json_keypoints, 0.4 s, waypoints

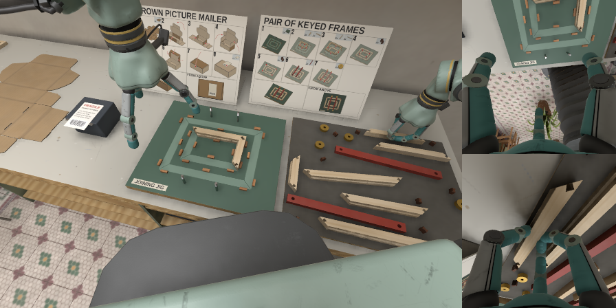R 464 -644 29, 0 0 -100, -92 39 0, 12, tips 0 -23 146, 4 8 143, -6 8 142. L 444 86 279, 0 0 -100, 0 -100 0, 142, tips 0 82 147, 71 -41 147, -71 -41 147. Base. Head -10 55. Camera 97 -14 604, 56 -9 -83, -17 -99 0
{"right": {"points": [463.9, -644.3, 148.7, 478.4, -650.6, 28.7, 448.8, -638.1, 28.7], "thumb": [0.0, -22.6, 145.6], "index": [4.4, 8.1, 142.6], "middle": [-6.0, 8.3, 141.6]}, "left": {"points": [444.5, 85.5, 399.0, 444.3, 4.6, 278.9, 444.2, 166.7, 279.1], "thumb": [0.0, 82.0, 146.6], "index": [71.1, -41.0, 146.5], "middle": [-71.1, -41.0, 146.5]}, "base": [0.0, 0.0, 0.000], "head": [-0.168, 0.967]}

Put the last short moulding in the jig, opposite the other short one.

{"right": {"points": [463.8, -643.8, 208.0, 480.0, -650.8, 87.9, 446.9, -636.8, 88.0], "thumb": [0.0, 6.4, 129.5], "index": [-19.6, -11.8, 118.6], "middle": [17.0, -9.7, 120.7]}, "left": {"points": [444.3, 85.6, 399.1, 444.2, 4.7, 279.0, 444.1, 166.8, 279.2]}}
